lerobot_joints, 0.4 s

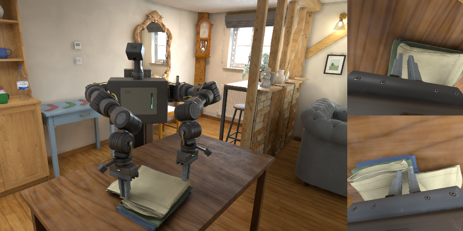R joints 97 -11 -127 30 -67 33 0, 703 -71 68, 11 4 -99, -67 -74 -11, 15. L joints 103 15 -114 67 -71 19 12, 647 181 88, 5 -5 -100, 74 -67 7, 13. Torso joints 638. Base. Camera 1491 -34 612, -94 17 -28, 17 98 3
{"right_j1.pos": 96.7, "right_j2.pos": -10.9, "right_j3.pos": -127.2, "right_j4.pos": 29.9, "right_j5.pos": -67.3, "right_j6.pos": 33.4, "right_j7.pos": 0.2, "right_grip.pos": 13, "left_j1.pos": 102.7, "left_j2.pos": 15.0, "left_j3.pos": -113.7, "left_j4.pos": 67.4, "left_j5.pos": -71.2, "left_j6.pos": 18.6, "left_j7.pos": 11.6, "left_grip.pos": 12, "t1.pos": 637.7, "forward.pos": 0.0, "left.pos": 0.0, "turn_left.pos": 0.0}

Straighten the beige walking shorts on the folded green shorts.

{"right_j1.pos": 95.5, "right_j2.pos": -11.8, "right_j3.pos": -130.1, "right_j4.pos": 27.5, "right_j5.pos": -65.8, "right_j6.pos": 35.8, "right_j7.pos": 0.2, "right_grip.pos": 11, "left_j1.pos": 100.9, "left_j2.pos": 14.7, "left_j3.pos": -114.3, "left_j4.pos": 67.0, "left_j5.pos": -70.6, "left_j6.pos": 17.6, "left_j7.pos": 11.4, "left_grip.pos": 12, "t1.pos": 637.7, "forward.pos": -0.3, "left.pos": 0.0, "turn_left.pos": 0.0}
